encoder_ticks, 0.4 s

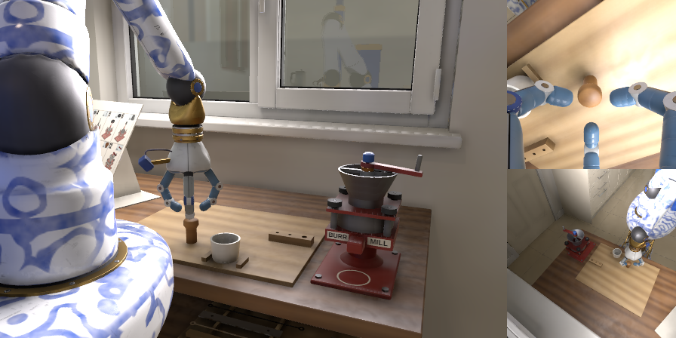R joints -39 34 -34 122 34 34 -51, 437 65 71, 0 0 -100, 85 52 0, 44, tips 0 -30 133, 26 15 133, -26 15 133. Torso joints 532. Camera -244 -387 352, 89 41 -23, 42 -91 0
1606,2433,1659,3438,2434,2431,1462,44,0,-30,133,26,15,133,-26,15,133,532

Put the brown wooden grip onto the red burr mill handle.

1647,2488,1710,3437,2494,2378,1412,44,0,-30,133,26,15,133,-26,15,133,532
